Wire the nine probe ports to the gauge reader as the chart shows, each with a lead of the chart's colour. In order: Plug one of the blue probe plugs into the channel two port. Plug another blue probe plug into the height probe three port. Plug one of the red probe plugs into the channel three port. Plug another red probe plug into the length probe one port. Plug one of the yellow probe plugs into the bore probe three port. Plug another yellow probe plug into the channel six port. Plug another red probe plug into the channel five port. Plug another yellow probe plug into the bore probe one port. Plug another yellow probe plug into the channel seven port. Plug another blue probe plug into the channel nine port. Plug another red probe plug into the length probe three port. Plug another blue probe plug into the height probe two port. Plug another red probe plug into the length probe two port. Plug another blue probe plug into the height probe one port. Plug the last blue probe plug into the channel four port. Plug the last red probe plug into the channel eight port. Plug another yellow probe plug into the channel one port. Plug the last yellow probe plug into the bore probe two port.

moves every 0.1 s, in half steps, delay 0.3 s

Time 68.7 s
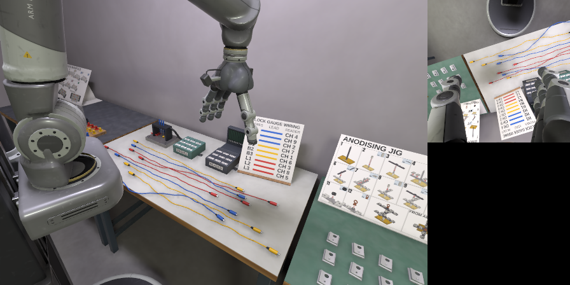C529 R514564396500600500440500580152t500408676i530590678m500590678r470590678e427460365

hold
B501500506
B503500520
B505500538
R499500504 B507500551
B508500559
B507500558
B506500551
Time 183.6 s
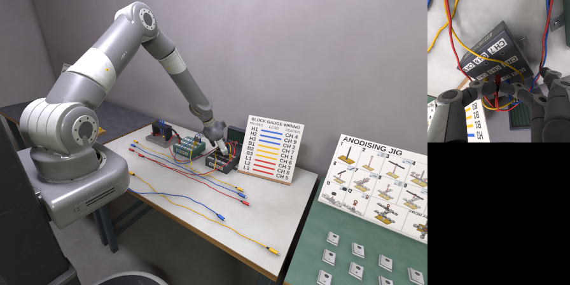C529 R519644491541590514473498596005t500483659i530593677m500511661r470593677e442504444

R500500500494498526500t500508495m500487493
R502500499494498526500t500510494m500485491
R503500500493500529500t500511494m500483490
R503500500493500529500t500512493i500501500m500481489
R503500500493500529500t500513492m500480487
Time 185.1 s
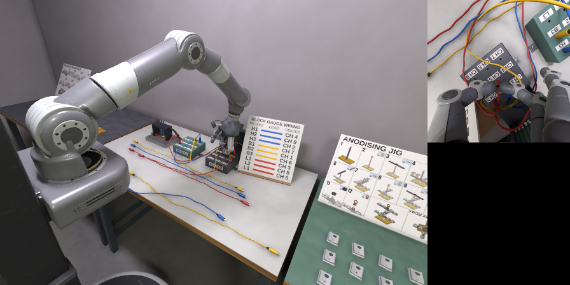C529 R519643491480598499473495596005t500484659i530594676m500511661r470595677e479520430

R496510501t500520486m500469477
R497516500
R499520498m500469476
R499522498
hold
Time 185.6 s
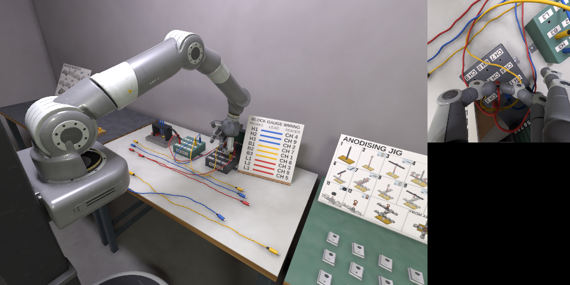C529 R519643491480598499473495596005t500484659i530595676m500511661r470594676e479520431

hold
hold
R499508498
R499504498
R499498498
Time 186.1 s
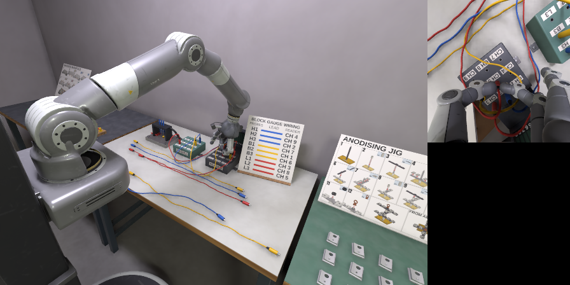C529 R519645491480598499473495596005t500484659i530595676m500512661r470595676e479521431

R499494498
R499494498
hold
hold
R500496500t500518488i500503499m500472479r500503499
R500498500t500509493i500514492m500486489r500514493
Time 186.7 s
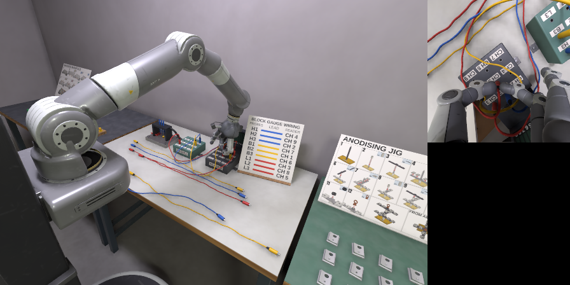C529 R519645491480598499473495596004t500484659i530595676m500511662r470595676e479521431

Rt500497498i500522487m500503497r500518490
Rt500493499m500510498r500521486
Rt500492499i500515488m500511499r500518487
R499496498i500509492m500509501
R500476500t500497500i500507494m500504501
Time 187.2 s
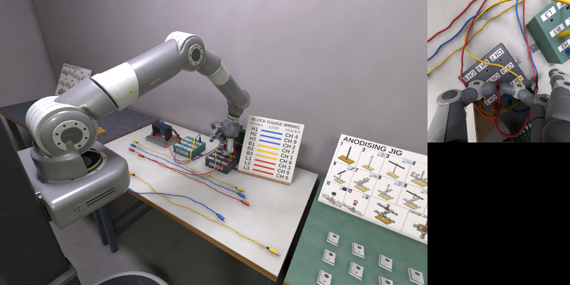C529 R519645491480598499473495596006t500483658i530612667m500512659r470609668e479521431

R500450500500502500500
R499422498500510497500t500500501
R495406497500522497500m500499500
R480400498499544493500
R466408500499564490500
